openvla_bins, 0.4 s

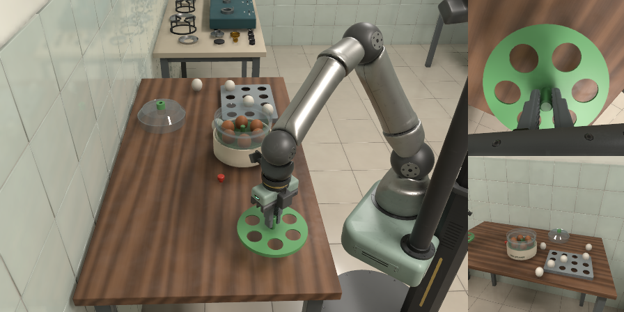R 97 162 1081, -1 80 59, 80 -35 49, 15. Base. Camera 872, 0 -80 -60

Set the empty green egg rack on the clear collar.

120 56 139 127 126 127 26 128 128 128
